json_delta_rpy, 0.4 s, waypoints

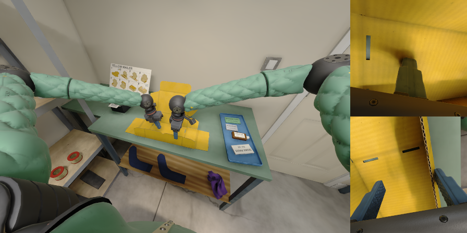R 587 148 911, 6 0 -100, -100 0 -6, 77. L 637 297 855, 0 -31 -95, -1 -95 31, 0. Base. Head 17 41. Camera 140 29 1445, 71 22 -67, 29 -96 0

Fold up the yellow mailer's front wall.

{"right": {"position": {"x": 30.1, "y": 0.1, "z": -20.1}, "rotation": {"roll": 0.0, "pitch": -0.5, "yaw": -0.2}}, "left": {"position": {"x": -1.3, "y": 0.6, "z": -9.6}, "rotation": {"roll": 0.2, "pitch": 0.3, "yaw": -0.2}}, "base": {"forward": -0.1, "left": 0.1, "turn_left": 0.0}}
